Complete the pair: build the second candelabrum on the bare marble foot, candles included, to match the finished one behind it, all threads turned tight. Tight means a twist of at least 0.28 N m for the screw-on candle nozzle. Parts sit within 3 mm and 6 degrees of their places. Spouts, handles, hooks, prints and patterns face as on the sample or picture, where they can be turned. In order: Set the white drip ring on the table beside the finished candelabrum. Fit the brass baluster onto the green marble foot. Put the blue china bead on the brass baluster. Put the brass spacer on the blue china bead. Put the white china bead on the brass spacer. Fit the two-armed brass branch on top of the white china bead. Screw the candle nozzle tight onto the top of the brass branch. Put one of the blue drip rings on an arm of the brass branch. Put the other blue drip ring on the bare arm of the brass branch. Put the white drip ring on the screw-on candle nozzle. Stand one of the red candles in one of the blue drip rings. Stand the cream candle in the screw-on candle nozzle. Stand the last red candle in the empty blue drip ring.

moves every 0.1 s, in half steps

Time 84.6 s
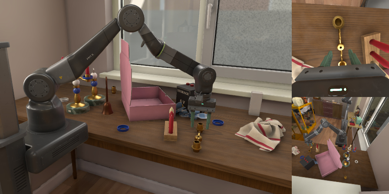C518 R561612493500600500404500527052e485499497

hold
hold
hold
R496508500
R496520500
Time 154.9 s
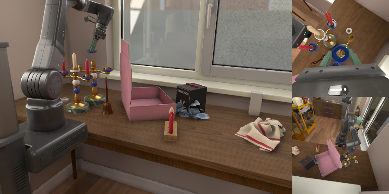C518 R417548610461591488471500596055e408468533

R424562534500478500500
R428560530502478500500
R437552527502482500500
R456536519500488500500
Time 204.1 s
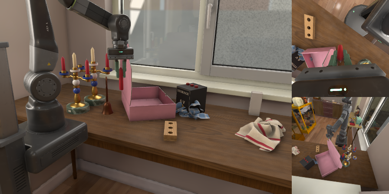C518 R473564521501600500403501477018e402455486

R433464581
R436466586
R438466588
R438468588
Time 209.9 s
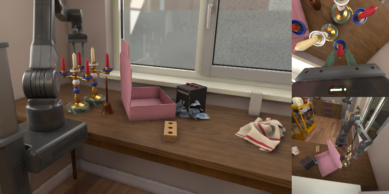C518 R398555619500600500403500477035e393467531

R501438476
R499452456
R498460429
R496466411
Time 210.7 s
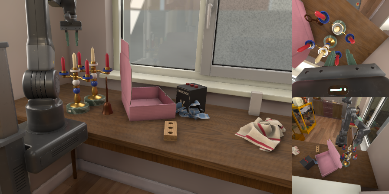C518 R397538594500600501403500477035e395457503

R500496484
hold
hold
hold
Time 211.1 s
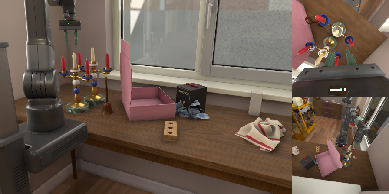C518 R397537591500600500403500477035e395457501

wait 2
R502498496
hold
R502500498
R502500498
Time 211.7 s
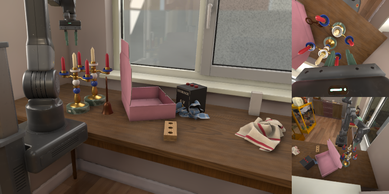C518 R397537591500600500403500477035e396457501

hold
hold
hold
hold
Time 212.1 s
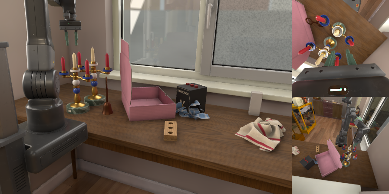C518 R398537591500600500403500477035e396457501

hold
hold
hold
hold
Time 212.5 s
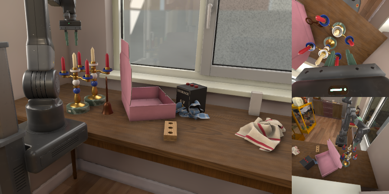C518 R398537591500600500403500477035e396457501

done
